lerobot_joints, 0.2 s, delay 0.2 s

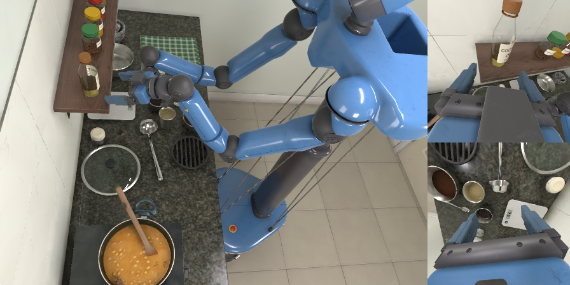R joints 0 31 83 0 -114 66, 602 -216 1059, 0 0 -100, 92 40 0, 94. L joints -17 36 110 2 -81 -1, 702 13 1359, 85 -31 -43, -34 -94 0, 94. Torso joints 818. Camera 616 732 2202, -20 -52 -83, -98 9 18
{"right_j1.pos": -0.1, "right_j2.pos": 30.6, "right_j3.pos": 83.2, "right_j4.pos": -0.3, "right_j5.pos": -113.7, "right_j6.pos": 66.3, "right_grip.pos": 100, "left_j1.pos": -17.3, "left_j2.pos": 36.2, "left_j3.pos": 109.9, "left_j4.pos": 2.3, "left_j5.pos": -81.2, "left_j6.pos": -1.4, "left_grip.pos": 100, "t1.pos": 818.3}

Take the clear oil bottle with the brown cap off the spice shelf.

{"right_j1.pos": -0.1, "right_j2.pos": 30.6, "right_j3.pos": 83.1, "right_j4.pos": -0.3, "right_j5.pos": -113.7, "right_j6.pos": 66.3, "right_grip.pos": 100, "left_j1.pos": -17.6, "left_j2.pos": 40.6, "left_j3.pos": 100.7, "left_j4.pos": 2.1, "left_j5.pos": -76.4, "left_j6.pos": -1.4, "left_grip.pos": 100, "t1.pos": 818.3}
